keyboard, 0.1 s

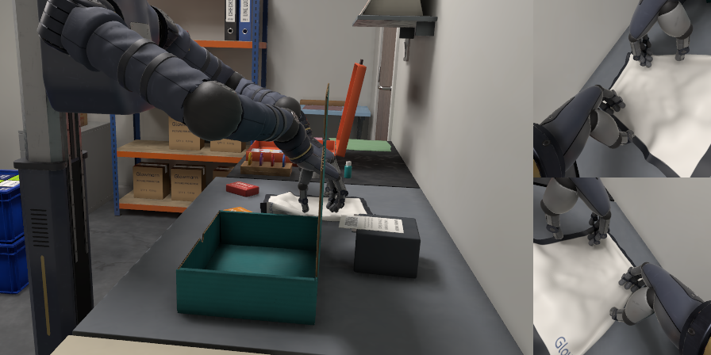R 130 356 1160, -1 100 0, 94 1 33, 47, tips 15 16 124, 21 78 125, 4 78 125, -13 78 121, -27 81 109. L 140 356 1312, 0 100 0, -86 0 52, 48, tips 15 -15 124, 21 -78 125, 4 -78 125, -12 -78 121, -28 -80 109. Base. Camera 386, 1 24 97, 100 -3 0

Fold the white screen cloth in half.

R> f5 L> f5 s1
